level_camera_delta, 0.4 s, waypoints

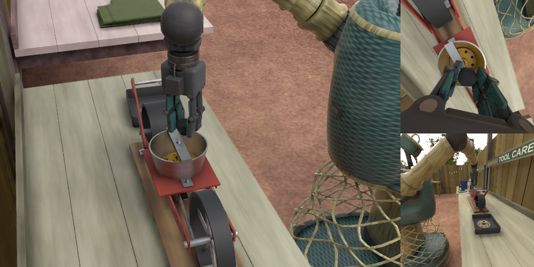R -34 611 960, 0 100 -1, 90 0 -44, 34. Camera 861, 0 55 83, 100 0 0

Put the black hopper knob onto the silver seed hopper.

R487510504501493501491
